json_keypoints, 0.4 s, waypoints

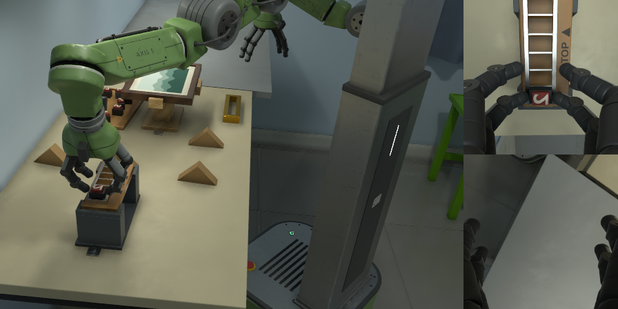R 364 -110 97, 0 -1 -100, 34 94 -1, 126, tips 18 -74 147, 18 74 147, -18 74 147, -18 -74 147. L 77 750 122, 15 -22 -96, -79 -61 1, 38, tips 18 27 146, 18 -27 147, -18 -22 145, -18 22 145. Base. Camera -592 1201 672, 54 -67 -52, -74 -66 9
{"right": {"points": [364.5, -109.0, 216.6, 339.6, -178.4, 97.0, 389.0, -40.9, 96.2], "thumb": [18.4, -73.8, 146.7], "index": [18.4, 73.6, 146.7], "middle": [-18.4, 73.7, 146.7], "ring": [-18.4, -73.7, 146.7]}, "left": {"points": [58.3, 775.6, 237.5, 53.9, 731.9, 122.2, 99.8, 767.2, 121.6], "thumb": [18.4, 27.2, 146.4], "index": [18.4, -26.7, 146.5], "middle": [-18.4, -22.2, 144.8], "ring": [-18.4, 21.9, 144.8]}, "base": [0.0, 0.0, 0.000]}

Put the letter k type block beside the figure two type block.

{"right": {"points": [364.5, -108.9, 216.7, 339.5, -178.3, 97.1, 388.8, -40.8, 96.3]}, "left": {"points": [58.6, 776.1, 242.0, 53.3, 731.8, 126.6, 101.0, 768.5, 126.0], "thumb": [18.4, 28.1, 146.3], "index": [18.4, -28.1, 146.4], "middle": [-18.4, -28.3, 146.2], "ring": [-18.4, 27.8, 146.3]}}
